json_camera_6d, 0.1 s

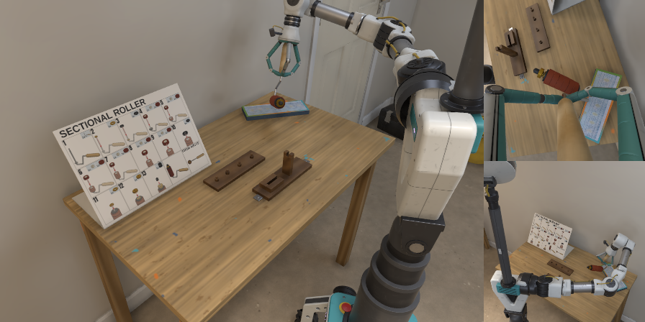R 148 -302 1387, -16 94 31, -2 -32 95, 3, tips 0 -8 166, 8 5 167, -6 3 167. Base. Camera 1555, 1 -80 -59
{"arm": {"position": [0.148, -0.302, 1.387], "rotation": [-0.987, -0.145, -0.074, -0.024, -0.318, 0.948], "gripper": 0.003, "thumb": [0.000, -0.008, 0.166], "index": [0.008, 0.005, 0.167], "middle": [-0.006, 0.003, 0.167]}, "base": [0.000, 0.000, 0.000]}

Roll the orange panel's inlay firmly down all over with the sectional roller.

{"arm": {"position": [0.147, -0.336, 1.435], "rotation": [-0.990, -0.040, -0.133, -0.098, -0.479, 0.872], "gripper": 0.020, "thumb": [0.000, 0.011, 0.152], "index": [-0.017, -0.010, 0.148], "middle": [0.018, -0.009, 0.148]}, "base": [0.000, 0.000, 0.000]}
